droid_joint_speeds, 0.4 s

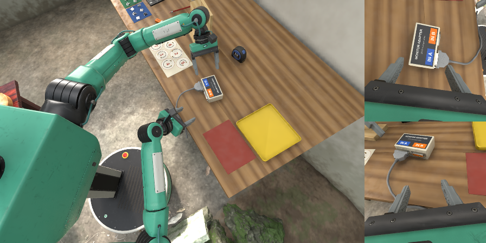R joints 57 -14 -87 98 -164 68 53, 401 361 57, 45 68 -57, 83 -56 0, 65. L joints -10 66 31 97 -83 98 -61, 455 583 96, 24 -47 -85, -88 -47 1, 87. Torso joints 545. Camera 514 57 765, -16 35 -92, 97 20 -10

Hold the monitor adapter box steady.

[0.00, 0.00, 0.00, 0.00, 0.00, 0.00, 0.00, 0.41, 0.05, -0.07, -0.25, -0.01, -0.09, -0.20, -0.07, 0.21, 0.000]
